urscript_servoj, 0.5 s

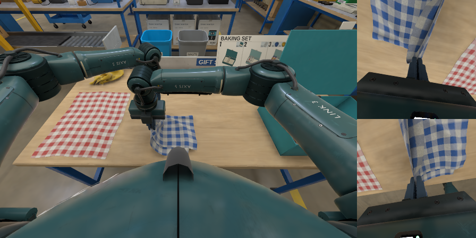R joints 82 -2 -93 83 -97 85 -95, 402 102 124, 0 3 -100, 1 -100 -3, 4. L joints 87 20 -97 71 -89 81 53, 546 94 122, -1 -1 -100, -3 100 -1, 2. Torso joints 422. Base. Head 0 52. Camera 105 0 543, 62 0 -78, 0 -100 0
servoj([1.4363, -0.0272, -1.6260, 1.4535, -1.7007, 1.4758, -1.6593]) # right
rq_move(246) # right
servoj([1.5138, 0.3455, -1.6991, 1.2410, -1.5603, 1.4119, 0.9305]) # left
rq_move(250) # left
set_torso([0.422])
set_base([0.000, 0.000, 0.0000])
set_head([-0.0015, 0.8991])

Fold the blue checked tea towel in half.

servoj([1.4063, 0.0992, -1.6628, 1.5778, -1.7368, 1.4378, -1.6556]) # right
rq_move(253) # right
servoj([1.4703, 0.2282, -1.7101, 1.1537, -1.5823, 1.3795, 0.9694]) # left
rq_move(255) # left
set_head([-0.0043, 0.8989])
